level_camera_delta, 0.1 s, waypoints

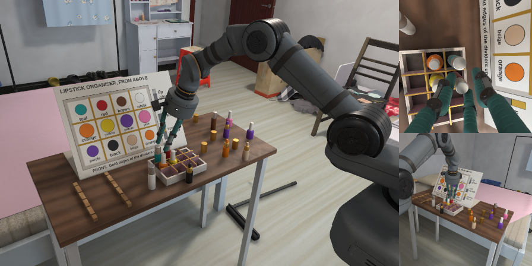R -85 525 863, -30 95 9, -93 -31 20, 32. Base. Camera 1375, 3 48 87, 100 -6 0

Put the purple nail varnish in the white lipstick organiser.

R500474500500500500503 B500500500
